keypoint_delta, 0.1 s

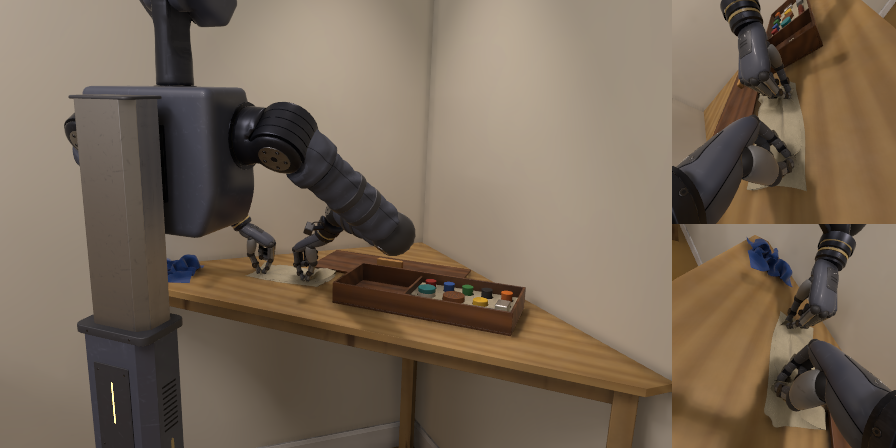R -80 530 1557, 0 100 0, -79 0 61, 0, tips 15 40 123, 17 55 124, 7 45 66, -10 42 59, -22 40 54. L -209 531 1619, -1 100 0, -100 -1 4, 0, tips 16 -40 123, 17 -55 124, 7 -43 66, -10 -42 58, -22 -41 53. Base. Camera 550, 0 24 97, 100 -1 0

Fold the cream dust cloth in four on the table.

R503500498508500493490500508t500487502i498511501m499501505r500499506l501499504 L497499501491500500510500499t499512501i497489501m500500504r500501503l501502506 B500500500
